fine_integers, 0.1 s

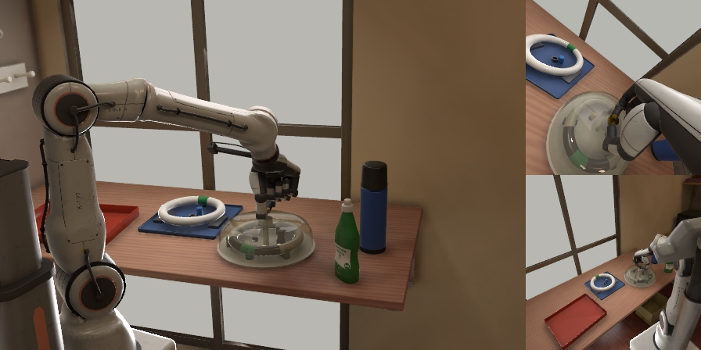R 519 -170 855, -2 1 -100, 98 17 -1, 10, tips 24 43 154, 25 84 157, 9 64 89, -14 60 80, -31 59 72. Base. Camera -749 -806 1433, 85 43 -31, 44 -90 -3
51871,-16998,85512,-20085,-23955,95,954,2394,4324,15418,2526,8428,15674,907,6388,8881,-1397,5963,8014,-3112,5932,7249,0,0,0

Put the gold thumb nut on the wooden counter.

51957,-17026,87162,-20078,-23966,123,0,2489,5026,15218,2625,7731,15376,910,6400,8861,-1457,6078,7961,-3038,5885,7265,-10,0,0
